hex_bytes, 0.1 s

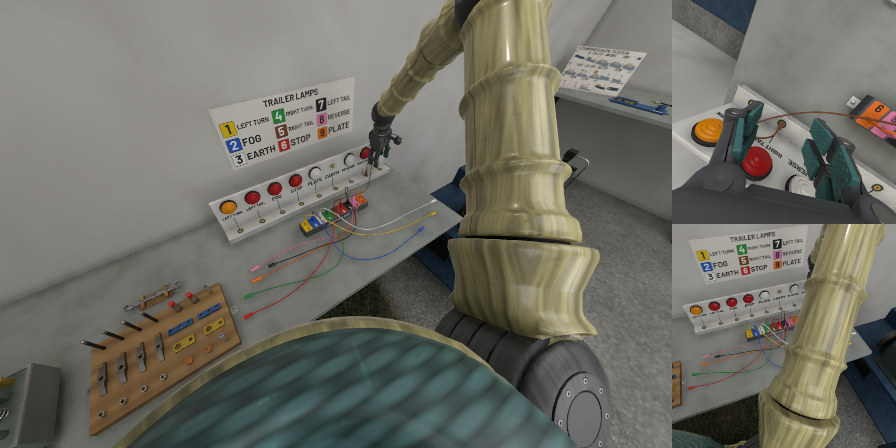R 191 569 889, 9 96 26, -66 25 -71, 62. Base. Head -26 49. Camera 746, 0 75 66, 100 0 0

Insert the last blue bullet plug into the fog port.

8BD8617E489C8E672171C800800800800800
